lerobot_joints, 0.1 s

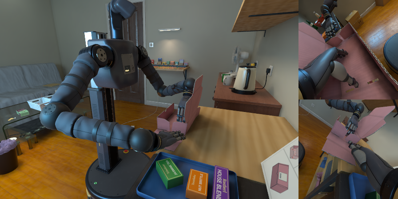R joints 13 56 -24 91 113 -63 -81, 456 -272 743, 9 34 -94, 22 91 35, 29, tips 55 104 74, 26 141 101, 4 154 101, -17 145 98, -40 123 85. L joints 26 17 -31 102 60 -89 -48, 449 33 765, 1 -4 -100, 2 100 -4, 96, tips 15 13 123, 21 -106 124, 4 -106 125, -12 -107 121, -28 -103 103. Torso joints 620. Base. Camera 631 -799 1154, -41 86 -31, 91 43 -1
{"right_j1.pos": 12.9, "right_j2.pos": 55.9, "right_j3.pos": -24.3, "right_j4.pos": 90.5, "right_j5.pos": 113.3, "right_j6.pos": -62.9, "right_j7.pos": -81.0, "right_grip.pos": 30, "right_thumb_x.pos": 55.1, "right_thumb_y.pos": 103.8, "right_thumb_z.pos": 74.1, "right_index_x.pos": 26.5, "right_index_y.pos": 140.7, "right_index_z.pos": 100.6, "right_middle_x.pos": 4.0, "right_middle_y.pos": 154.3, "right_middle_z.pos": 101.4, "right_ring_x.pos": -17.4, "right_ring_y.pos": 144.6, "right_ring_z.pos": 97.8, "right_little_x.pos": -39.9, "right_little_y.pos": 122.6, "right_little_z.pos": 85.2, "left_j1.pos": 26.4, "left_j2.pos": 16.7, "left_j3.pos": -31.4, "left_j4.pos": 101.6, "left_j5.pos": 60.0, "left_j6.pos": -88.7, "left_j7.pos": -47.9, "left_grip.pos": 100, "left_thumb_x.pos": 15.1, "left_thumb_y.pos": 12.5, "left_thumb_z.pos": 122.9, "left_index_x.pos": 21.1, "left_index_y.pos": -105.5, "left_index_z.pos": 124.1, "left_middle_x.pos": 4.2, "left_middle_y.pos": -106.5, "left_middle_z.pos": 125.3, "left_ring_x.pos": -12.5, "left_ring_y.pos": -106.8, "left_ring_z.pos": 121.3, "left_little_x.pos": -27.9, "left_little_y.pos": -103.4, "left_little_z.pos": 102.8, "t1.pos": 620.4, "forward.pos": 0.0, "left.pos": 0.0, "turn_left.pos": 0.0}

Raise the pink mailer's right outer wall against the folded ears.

{"right_j1.pos": -4.7, "right_j2.pos": 62.4, "right_j3.pos": -16.5, "right_j4.pos": 100.6, "right_j5.pos": 120.5, "right_j6.pos": -52.0, "right_j7.pos": -84.3, "right_grip.pos": 30, "right_thumb_x.pos": 55.1, "right_thumb_y.pos": 103.8, "right_thumb_z.pos": 74.0, "right_index_x.pos": 26.7, "right_index_y.pos": 143.3, "right_index_z.pos": 96.9, "right_middle_x.pos": 4.0, "right_middle_y.pos": 155.7, "right_middle_z.pos": 100.1, "right_ring_x.pos": -17.4, "right_ring_y.pos": 144.3, "right_ring_z.pos": 98.5, "right_little_x.pos": -40.0, "right_little_y.pos": 122.6, "right_little_z.pos": 85.2, "left_j1.pos": 26.2, "left_j2.pos": 16.5, "left_j3.pos": -31.8, "left_j4.pos": 100.4, "left_j5.pos": 59.5, "left_j6.pos": -88.3, "left_j7.pos": -48.3, "left_grip.pos": 92, "left_thumb_x.pos": 17.1, "left_thumb_y.pos": 6.6, "left_thumb_z.pos": 124.9, "left_index_x.pos": 20.8, "left_index_y.pos": -106.4, "left_index_z.pos": 124.0, "left_middle_x.pos": 3.1, "left_middle_y.pos": -107.9, "left_middle_z.pos": 126.4, "left_ring_x.pos": -12.3, "left_ring_y.pos": -107.2, "left_ring_z.pos": 121.2, "left_little_x.pos": -27.8, "left_little_y.pos": -104.7, "left_little_z.pos": 102.1, "t1.pos": 618.8, "forward.pos": 0.0, "left.pos": 0.0, "turn_left.pos": 0.0}
